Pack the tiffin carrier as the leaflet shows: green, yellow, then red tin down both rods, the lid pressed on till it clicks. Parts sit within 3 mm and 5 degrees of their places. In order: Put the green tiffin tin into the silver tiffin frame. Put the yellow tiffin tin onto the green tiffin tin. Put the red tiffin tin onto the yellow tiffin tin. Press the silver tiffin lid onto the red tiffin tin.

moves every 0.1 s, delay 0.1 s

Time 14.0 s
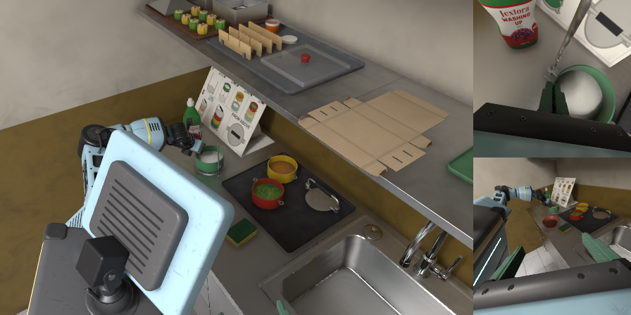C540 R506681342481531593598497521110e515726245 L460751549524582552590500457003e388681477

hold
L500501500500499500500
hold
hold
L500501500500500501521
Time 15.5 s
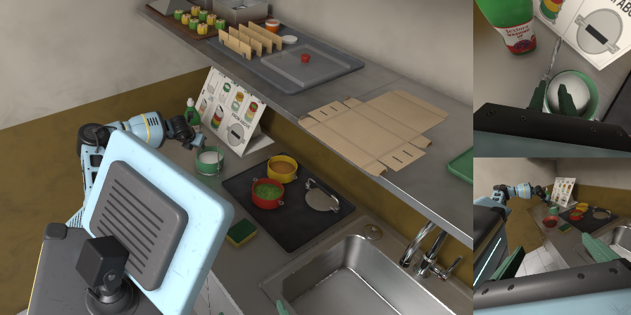C540 R506681342481531593598497521110e515726245 L462740549524582552590501457024e387679476

L520474495501499499500
L523479493
L528481492
L531484491500499500500
L535487490501499500500
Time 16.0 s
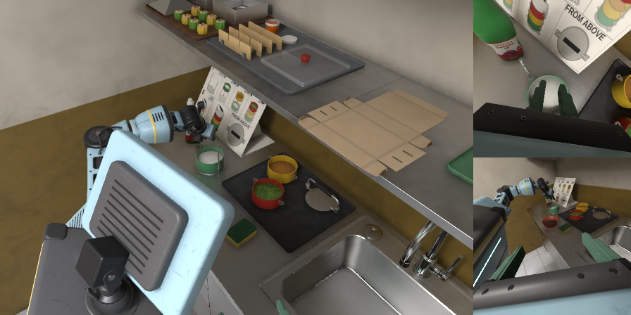C540 R506681342481531593598497521110e515726245 L474728545524581553591501458024e392683478

L539490490
L543494488501499500500
L545497488e547535505
L547500487502499500500e548530500
L549502486502499499500
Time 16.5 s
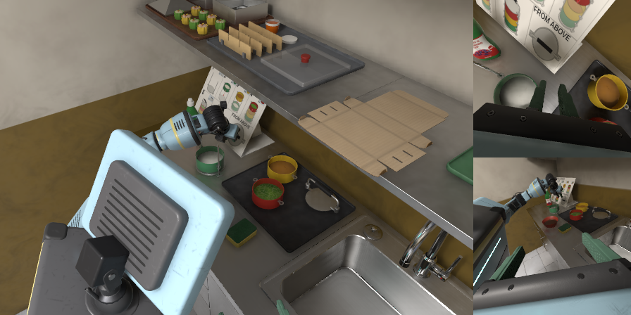C540 R506681342481532593598497521110e515726245 L496724539523581555592501460024e412700483

L548510486502499500500
L547511487502499500500
L544515487501499500500
L540517488501499499500
L533519491
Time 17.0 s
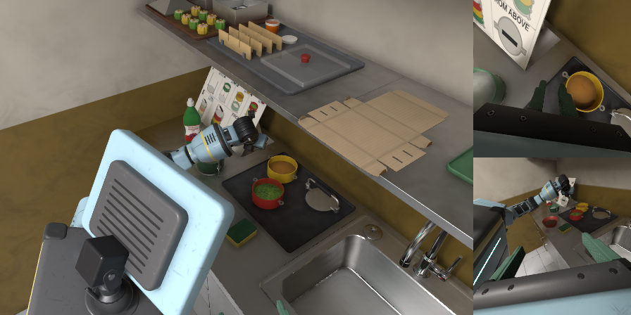C540 R506681342481532593598497521110e515726245 L521730532522579557592501462024e438711479

L525520493501499499500
L516518496
L508515497501500500500
L503509499
hold
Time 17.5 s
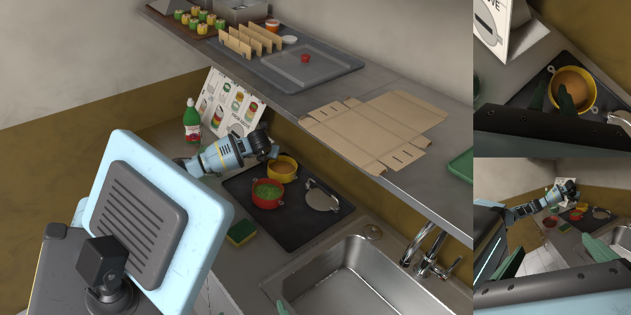C540 R506681342481531593598497521110e515726245 L531739529522578558593501463024e448715475

hold
hold
L501503505
L503507510
L504514511
L504519510
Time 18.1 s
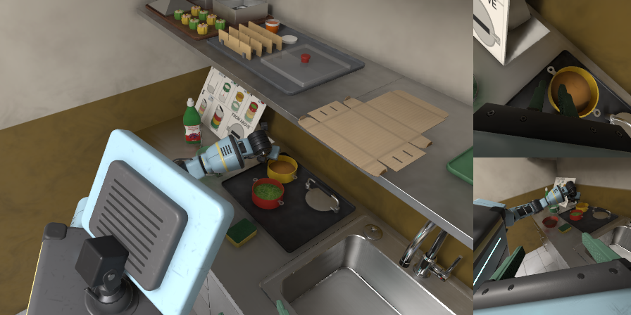C540 R506681342481531593598497521110e515726245 L532741531522578558593501463024e449715474

L502520507
L501517503
L500514501
L500511500
L500506500
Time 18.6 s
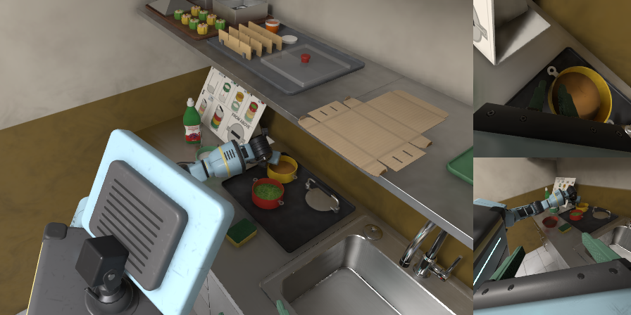C540 R506681342481531593598497521110e515726245 L533751534522578558593501463024e450718473

hold
L500500500
L500500500500499500476
hold
hold
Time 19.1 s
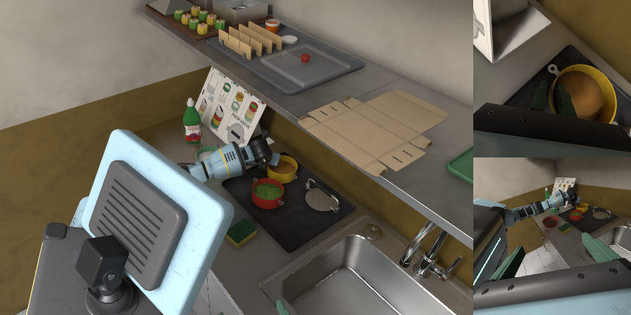C540 R506681342481531593598497521110e515726245 L533752534522578558593501463013e450718472

hold
hold
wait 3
L500493500
L499484500
L498471500
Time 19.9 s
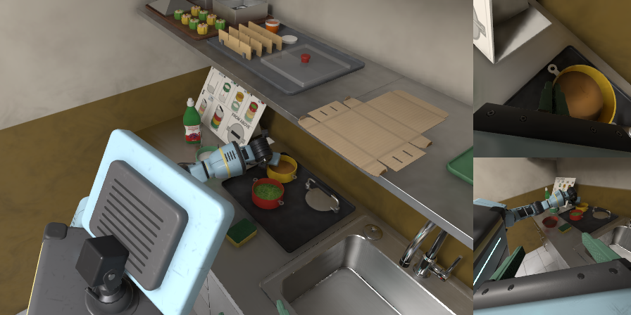C540 R506681342481532593598497521110e515726245 L533751534521578558593502463004e451718472

L495461500
L492457501499501499500
L489457502
L484459503
L479462504
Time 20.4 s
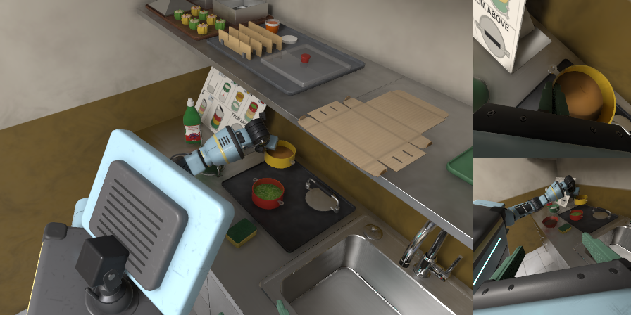C540 R506681342481531593598497521110e515726245 L529730535522579558593501462004e449711475

L475467505
L472470506500501499500
L468475506
L463477508500501500500
L459482508499501500500
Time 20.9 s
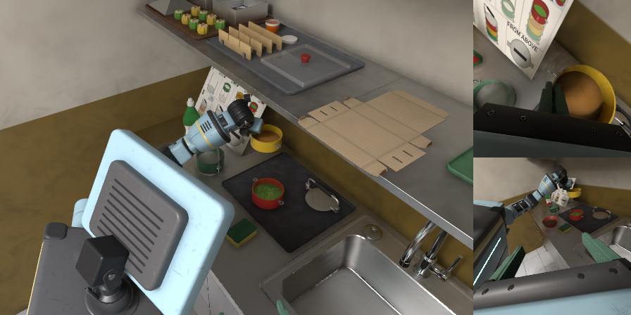C540 R506681342481531593598497521110e515726245 L514714538523578558592501461004e439705479

L456485509499501499500
L453489510499501499500
L450492511
L449496511500501499500
L449498510500501499500
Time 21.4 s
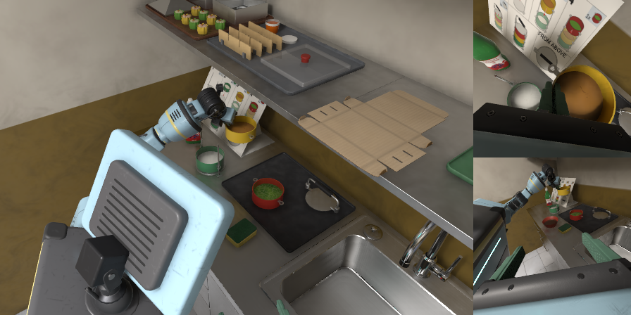C540 R506681342481531593598497521110e515726245 L489708543524579556591501459004e416699483

L453500508499501500500
L459502507499501500500
L470503506
L480502504
L491500502
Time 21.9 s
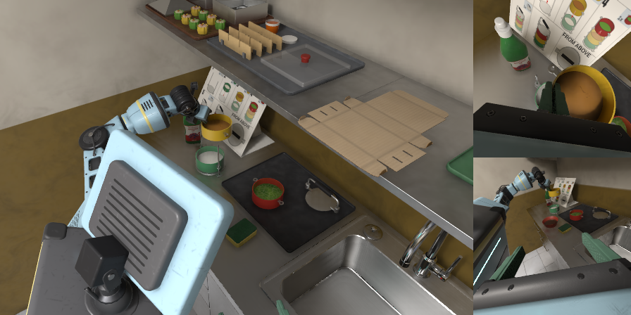C540 R506681342481531593598497521110e515726245 L468708547525579556591501458004e390683478

L497499501500500499500
hold
hold
L495499501
L489500502
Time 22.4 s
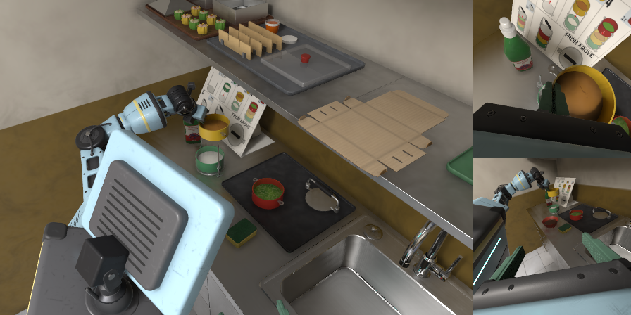C540 R506681342481531593598497521110e515726245 L466709548526579555591500458004e388682477

L486504503
L488509502
L492515501
L497519501e495502498
L499516500e498503500
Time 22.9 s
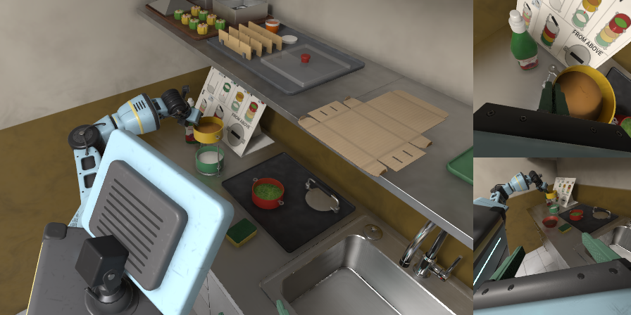C540 R506681342481531593598497521110e515726245 L460714549526579556591500458004e383679475

L500511500e499501500
L500507499e499500500
L500506499
L500505499
L500506500
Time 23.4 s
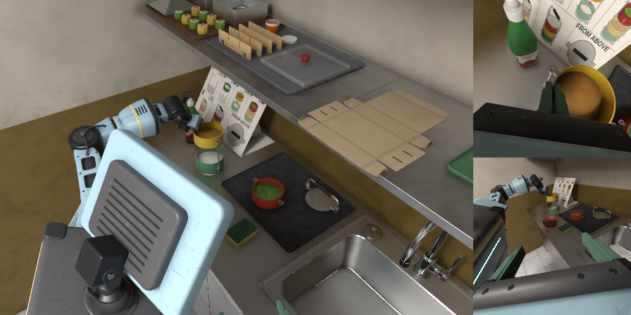C540 R506681342481531593598497521110e514726245 L460720549526579556591500458004e382680474

L500508500
L500512499
L500519499
L500524500
L500526500
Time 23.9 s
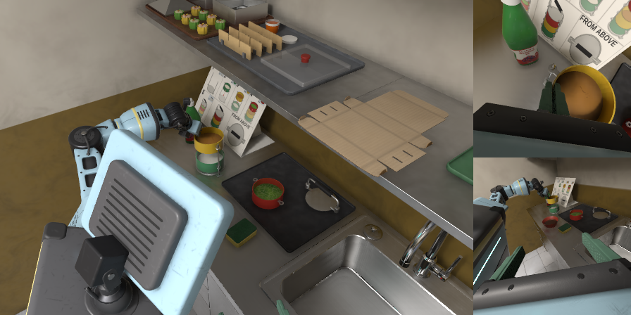C540 R506681342481531593598497521110e514726245 L460727549526579556591500458004e382680474

L500525499
L500520499
L500514499
L500509499
L500507499
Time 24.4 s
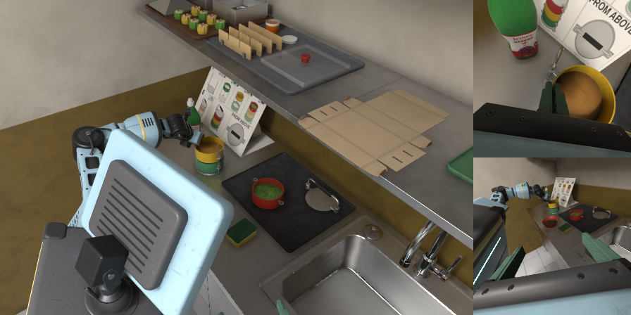C540 R506681342481531593598497521110e514726245 L460738549526579555590500457004e383681475

L500503500
hold
L500501500500500500500
hold
hold
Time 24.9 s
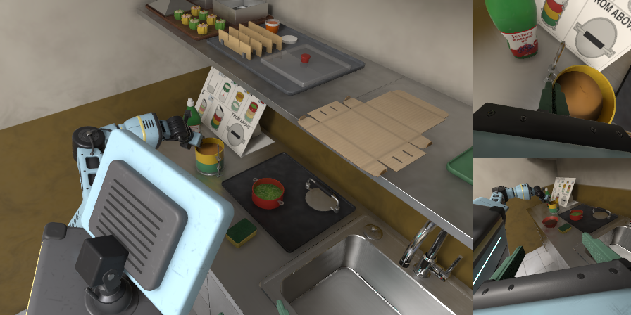C540 R506681342481531593598497521110e514726245 L460740549526579556590500457004e383681475

L500501500500500500520
hold
hold
hold
L500499500
L500493500
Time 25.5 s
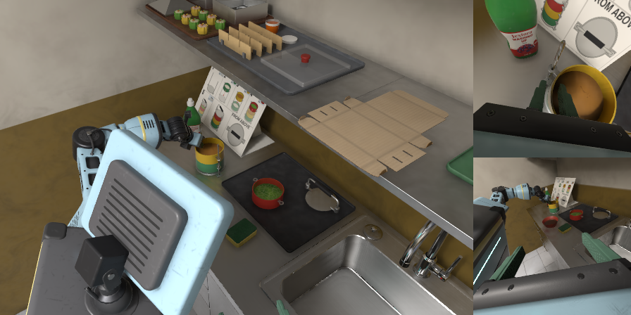C540 R506681342481531593598497521110e514726245 L460740549526578556590500457024e383681475

L502485499
L505478498e501503501
L510475496499499500500
L516477494
L520479492
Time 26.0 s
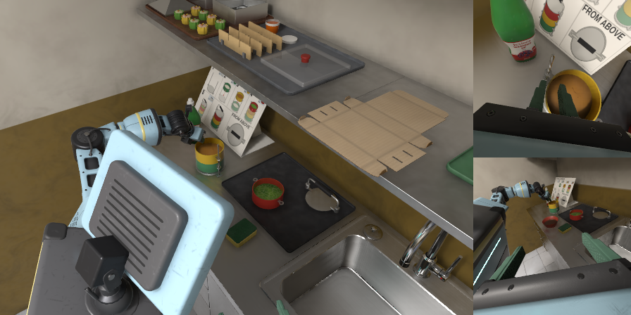C540 R506681342481531593598497521110e515727245 L462731548526579556591500458024e384682475

L526482489
L531484487500499501500
L535489484499499501500
L537492482
L537495479500499500500
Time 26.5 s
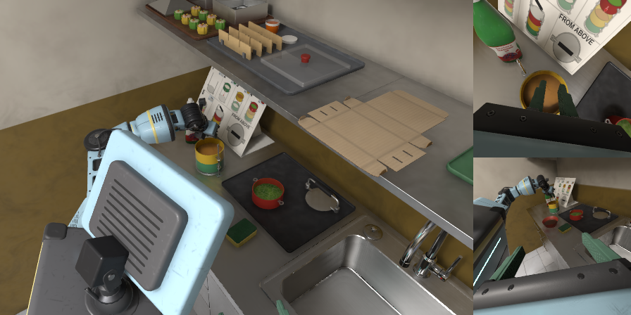C540 R506681342481531593598497521110e515726245 L477722542524579556591501459024e394687480

L536498476500499500500
L534501474499499501500
L533503471
L530506468500499500500
L527508466500499500500
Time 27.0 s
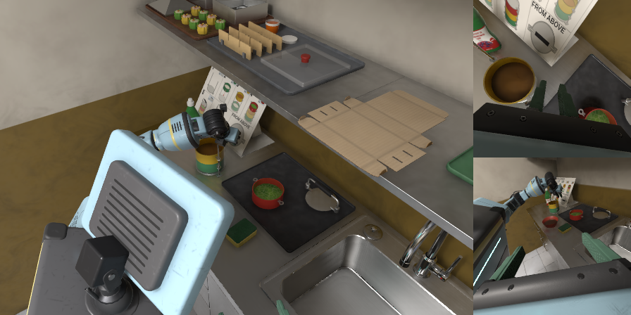C540 R506681342481532593598497521110e515726245 L496722529523580555592501461024e411699483

L525510463499499500500e524511499
L523513460499499501500e525511498
L521517458e523513497
L519520459499499501500e520512497
L515521464e519513496
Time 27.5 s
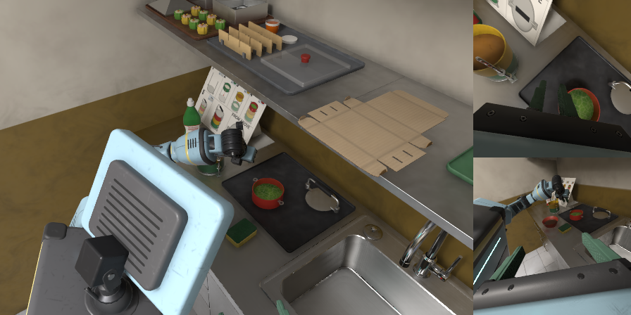C540 R506681342481531593598497521110e515726245 L509728508521581555593501462024e424706482

L511521472500499500500e515512496
L507521481
L504517490
L501510496499500500500
hold
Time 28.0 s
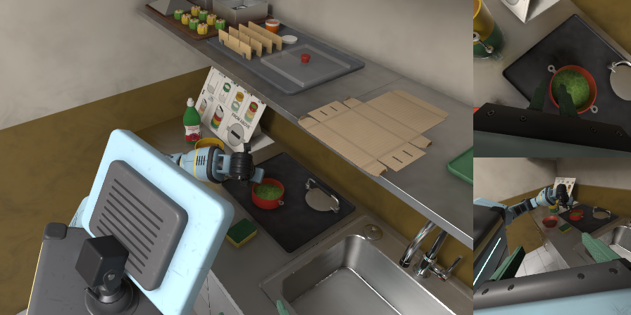C540 R506681342481531593598497521110e515726245 L514739494520581555593501464024e430711481

hold
L502502505
L503506510
L504514512
L504520511
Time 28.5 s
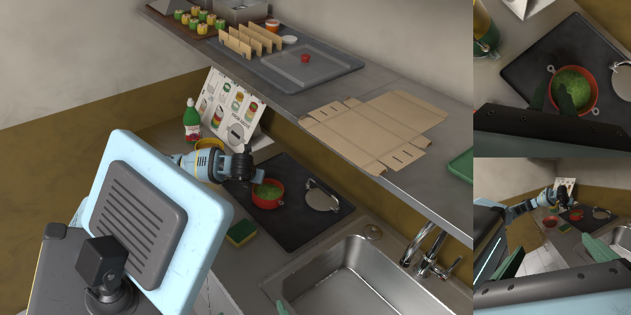C540 R506681342481531593598497521110e515726245 L515741496520582554593501464024e430712481

L502521507
L501517503
L500514500
L500511499500499500500
L500507500
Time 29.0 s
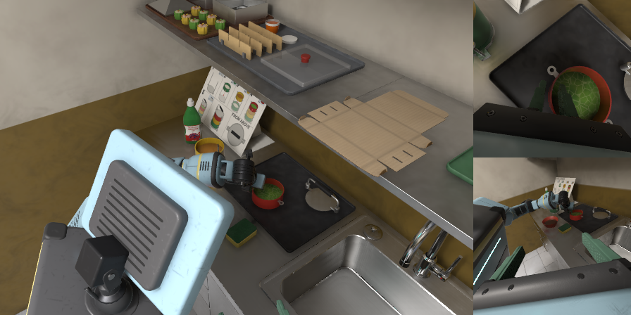C540 R506681342481531593598497521110e515726245 L516750499520582554593501464024e429714480

hold
hold
L500499500500500500476
hold
hold
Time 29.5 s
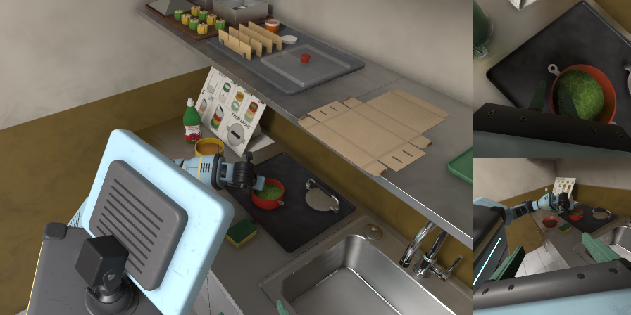C540 R506681342481531593598497521110e515726245 L516752499520582554593501465021e429715480

hold
hold
hold
L500493500
L499484501
L499474501
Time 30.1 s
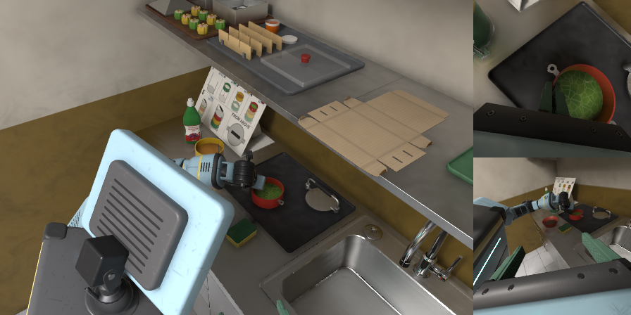C540 R506681342481531593598497521110e515726245 L516750500519582554593501464003e429714480

L496467502
L493463505500501499500
L491463508
L488464510
L486466512500501500500
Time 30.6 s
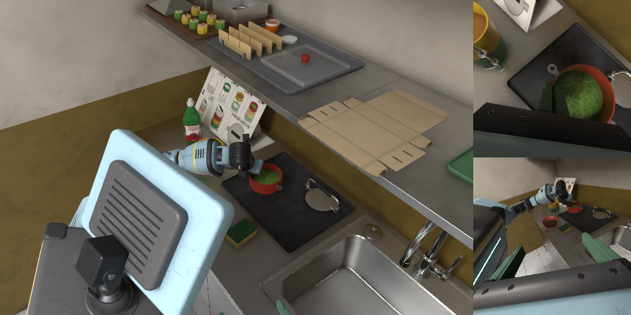C540 R506681342481531593598497521110e515726245 L513732502520582554593501464003e429709481

L483469515
L481471517500501499500
L477472520
L475474522500501499500
L472477525
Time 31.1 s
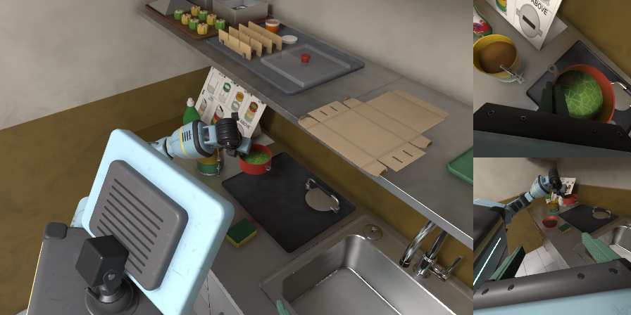C540 R506681342481531593598497521110e515726245 L502716512521582554592501462003e421703483

L470479527500501499500
L467481529500502499500
L464484531
L462487532499501500500
L462490533499502500500
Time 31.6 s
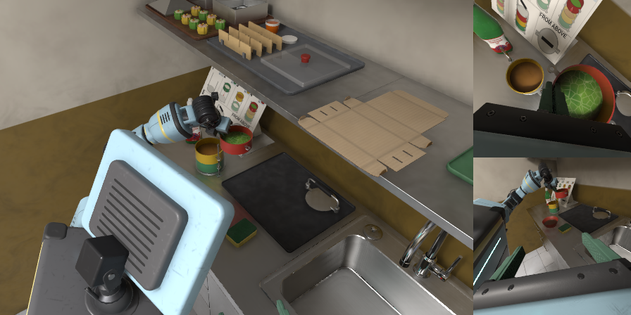C540 R506681342481531593598497521110e515726245 L485707527523582553591501459003e405694482

L461494535500502499500e470487493
L461497535e473489492
L465501531500501499500
L470505526500502500500
L479507518
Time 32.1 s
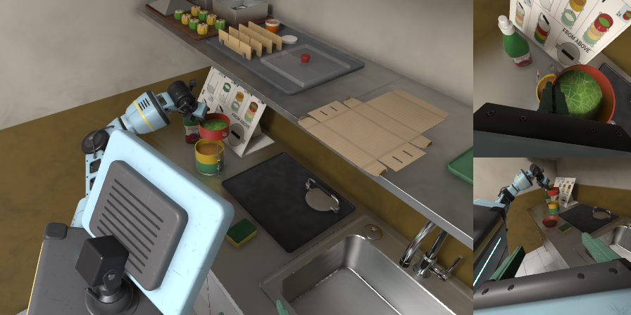C540 R506681342481531593598497521110e515727245 L465705545525582551590500456003e391687479

L487508510
L494505504
hold
hold
hold
L501505500
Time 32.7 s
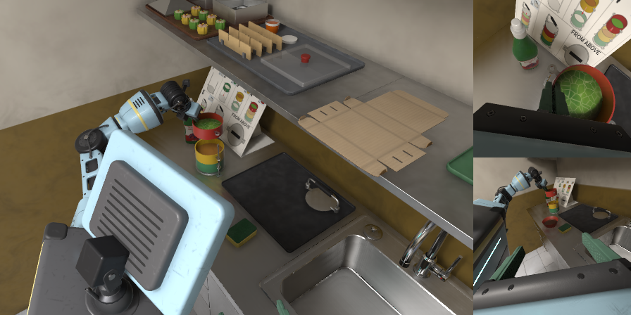C540 R506681342481531593598497521110e515726245 L460708550525582551590501455003e387685477

L500511500
L500517500
L500519499
L500516499
L500510499
